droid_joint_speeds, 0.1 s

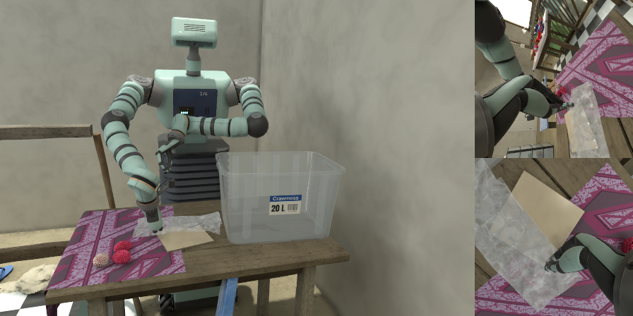R joints 81 34 -89 44 135 -90 48, 541 -182 639, -82 8 -57, 57 8 -82, 0, tips 11 34 105, 14 41 105, 6 38 53. L joints 84 13 -83 115 48 -104 85, 391 -141 779, 43 10 -90, -49 86 -14, 0, tips 12 -37 103, 18 -43 106, 3 -42 105. Torso joints 143. Camera 1529 -192 1109, -93 26 -24, 26 97 2

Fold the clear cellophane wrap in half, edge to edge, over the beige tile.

[-0.03, 0.01, 0.02, -0.04, -0.01, 0.00, -0.06, 1.00, 0.000, 0.000, 0.000, 0.000, 0.000, 0.000, 0.000, 0.000, 0.000, 0.00, 0.00, 0.00, 0.00, 0.00, 0.00, 0.00, 1.00, 0.000, 0.000, 0.000, 0.000, 0.000, 0.000, 0.000, 0.000, 0.000, 0.000]
